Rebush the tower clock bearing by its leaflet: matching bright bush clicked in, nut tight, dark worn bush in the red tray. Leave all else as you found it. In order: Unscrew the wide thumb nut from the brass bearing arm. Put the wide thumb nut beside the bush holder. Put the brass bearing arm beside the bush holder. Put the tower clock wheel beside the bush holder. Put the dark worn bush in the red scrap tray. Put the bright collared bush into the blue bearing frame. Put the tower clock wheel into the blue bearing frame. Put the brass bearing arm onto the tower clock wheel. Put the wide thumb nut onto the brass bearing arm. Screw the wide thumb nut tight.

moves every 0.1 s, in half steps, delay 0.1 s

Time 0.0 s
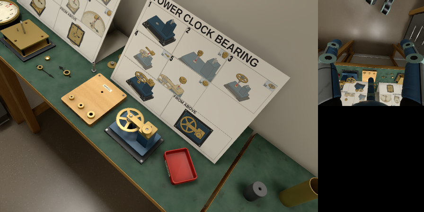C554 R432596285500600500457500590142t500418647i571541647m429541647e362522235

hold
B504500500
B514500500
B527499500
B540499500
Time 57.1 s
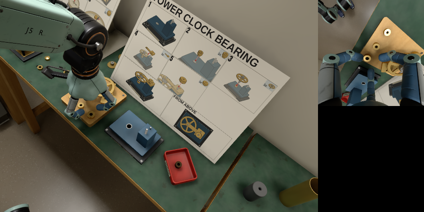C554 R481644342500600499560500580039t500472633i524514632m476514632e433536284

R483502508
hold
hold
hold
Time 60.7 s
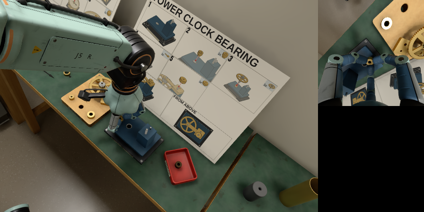C554 R507644333499600500530500595013t500483630i511507632m489506632e446543284

R516500494499494498500
hold
hold
hold
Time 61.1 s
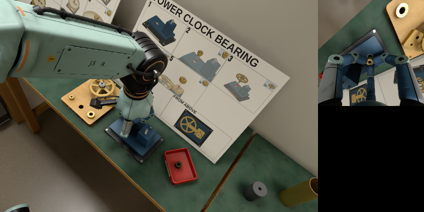C554 R512644331500600500524500597013t500483630i511507632m489506632e448545284

hold
hold
R498502501
R496504501
R498506499
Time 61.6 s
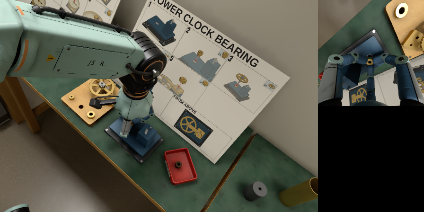C554 R511644331500600500525500597013t500483630i511507632m489506632e448545284

R500508500
R500510500
R500510500t500511494i479489479m522490480
R500512500
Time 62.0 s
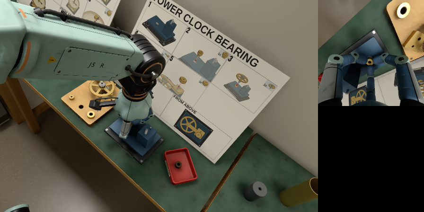C554 R511645331500600500525500597013t500483630i511507632m489506632e448545284

R499514502
R499516502
R499516502
R499520502
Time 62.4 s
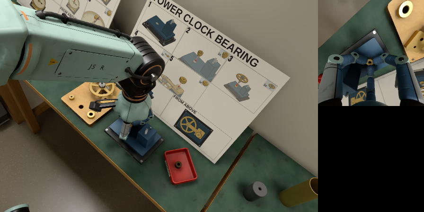C554 R511647331501600500525500597013t500483630i511507632m488506632e448545285

R499524502
R499528502t500513493i480488482m520489483
R501502502500500500500
R500500500
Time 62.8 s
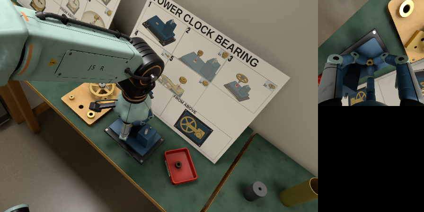C554 R511647331501600500525500597013t500482629i511506632m488505631e449546285

hold
hold
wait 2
R498500501499500502500
R498498501
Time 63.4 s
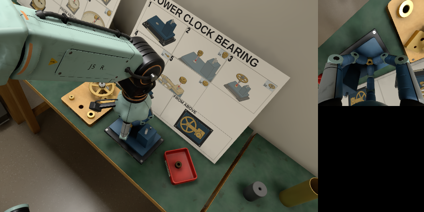C554 R511647331501600500525500597012t500482630i511506632m489505632e448545285

R498496501499500502500i480488480m520490481
hold
hold
R498494499t500510494i484491486m516492487
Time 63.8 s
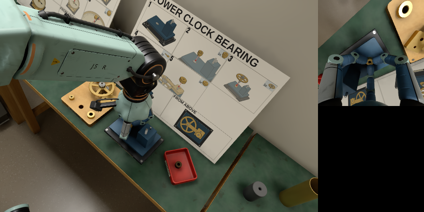C554 R511647331499600499524501597012t500483630i511506633m488505632e449546285

Rt500503498i494496496m506497496
R498492501t500499500i501500500m499500500
Rt500496500i503501500m497502500
R492492508t500495500i505503500m495503500
R484490521t500491501i513507500m488507500
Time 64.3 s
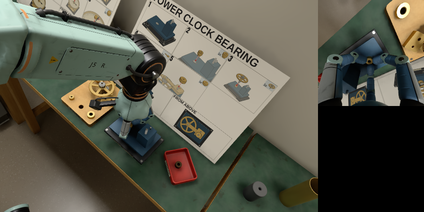C554 R511645332499600500524500597016t500480630i512507633m487506632e448545285

R468482541t500494501m490506500
R455472558t500496501
R443466574t500499501m498502500
R436466582
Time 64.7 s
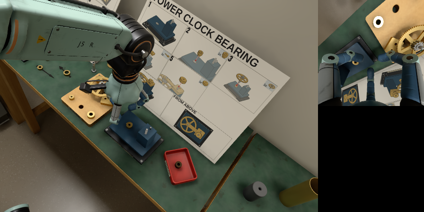C554 R503641342500600499524501597037t500473632i523513633m477512632e445544287

R439476579m500501500
R447488565
R463496546
R478498529
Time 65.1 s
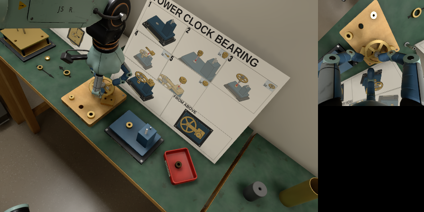C554 R491636357500600499524501597038t500473632i524513633m477513632e440544293

R490500514
hold
hold
hold
